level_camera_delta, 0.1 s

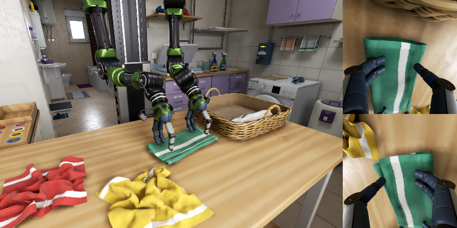R -22 338 572, 9 99 -14, -51 17 84, 60, tips 0 -39 145, 12 38 147, -12 38 147. L 121 338 691, 11 98 -14, 62 -18 -77, 59, tips 0 39 145, 12 -38 147, -12 -38 147. Base. Camera 1263, 0 36 93, 100 0 0

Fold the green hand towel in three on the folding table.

R501506500t500500499i500500499m500500500 L501505500500500500501t500501500i500500500m500500500 B500500500
